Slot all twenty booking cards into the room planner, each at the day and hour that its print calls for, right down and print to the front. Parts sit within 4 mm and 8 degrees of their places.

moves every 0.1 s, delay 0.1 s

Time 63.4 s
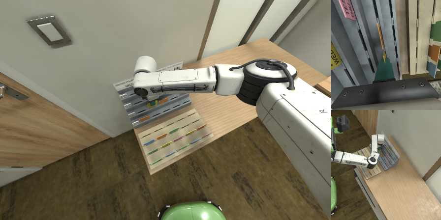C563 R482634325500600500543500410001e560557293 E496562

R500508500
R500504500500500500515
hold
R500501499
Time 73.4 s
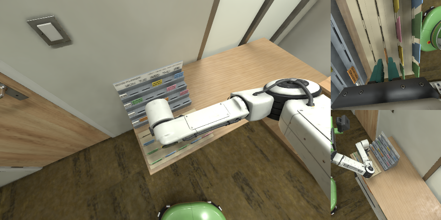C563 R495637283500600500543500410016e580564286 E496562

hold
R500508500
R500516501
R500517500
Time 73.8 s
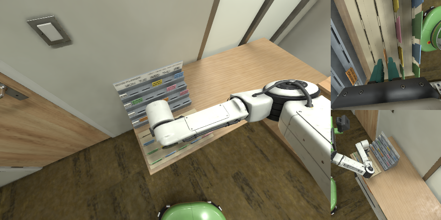C563 R495640283500600500543500410016e579566285 E496562

R500512500
R500506500
hold
hold
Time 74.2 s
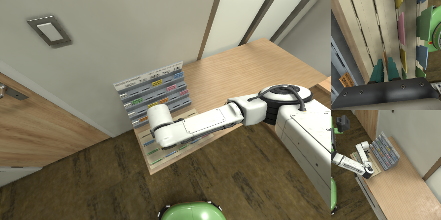C563 R495645283500600500543500410016e579568284 E496562

R500499499500499500484
hold
R500500500500500500500
hold
hold
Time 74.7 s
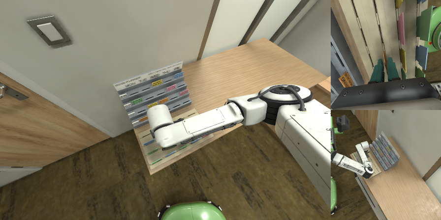C563 R495645283500600500543500410005e579568284 E496562

hold
hold
hold
R500483500
R500467501e504481508
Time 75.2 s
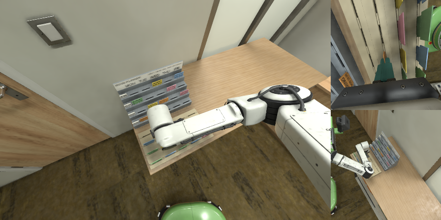C563 R495645283500600500543500410001e579568284 E496562

R502457505e506475509
R503457510e506472509
R506460519e508473507
R509466528
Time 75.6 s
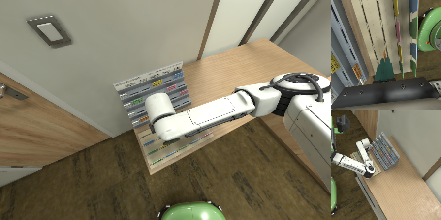C563 R496629286500600500543500410001e581558287 E496562

R511474537
R513482542
R514490544
R514496545
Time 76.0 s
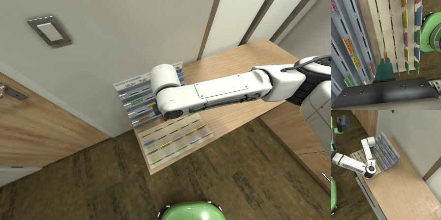C563 R501617302500600500543500410001e586548288 E496562

R513500546e502492501
R514504545e499493502
R514507545
R513509544
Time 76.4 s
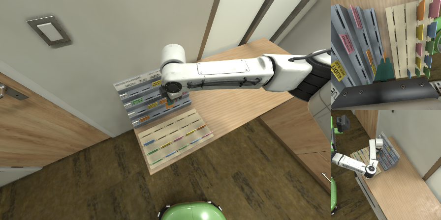C563 R507618322500600500543500410001e586546289 E496562

R512511541
R511512535
R507511522
R503509510
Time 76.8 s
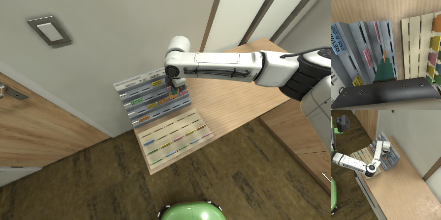C563 R513622338500600500543500410001e582548290 E496562

hold
hold
hold
R500506500
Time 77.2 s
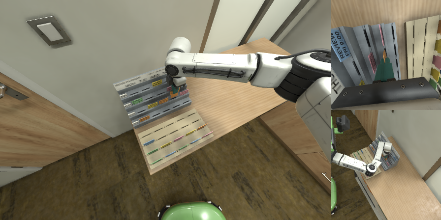C563 R513624339500600500543500410001e582549290 E496562

R500512500e497505500
R500520499e497508499
R500524499e496511498
R500525499
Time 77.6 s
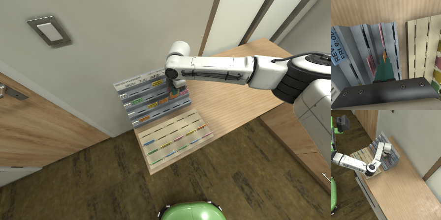C563 R513630339500600500543500410001e580552290 E496562

R500516500
R501508500
R500504500500500500515
hold
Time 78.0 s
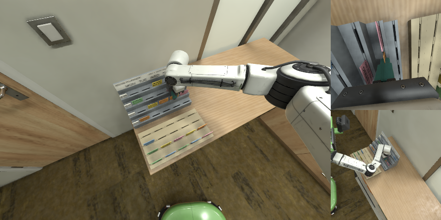C563 R513636339500600500543500410001e579555289 E496562

hold
hold
hold
hold
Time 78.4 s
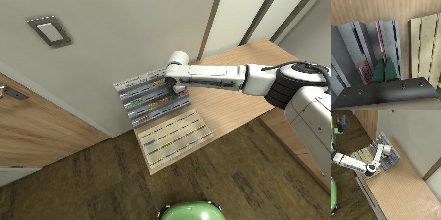C563 R513637339500600500543500410014e579555289 E496562

hold
hold
hold
hold
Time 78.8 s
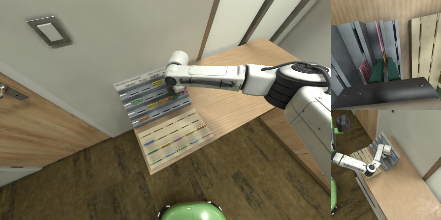C563 R513637339500600500543500410016e579555289 E496562

R500486500
R498473497
R492469485
R485474471e507487501
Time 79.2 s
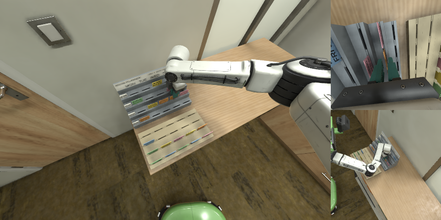C563 R511628337500600500543500410016e581551290 E496562

R480484461e505493500
R478494456e500501500
R476502454e496506500
R476505454
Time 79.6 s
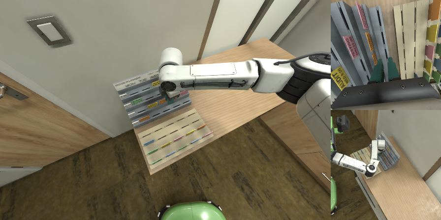C563 R502624319500600500543500410016e582550290 E496562

R476508455
R477509455
R476510455
R477512455
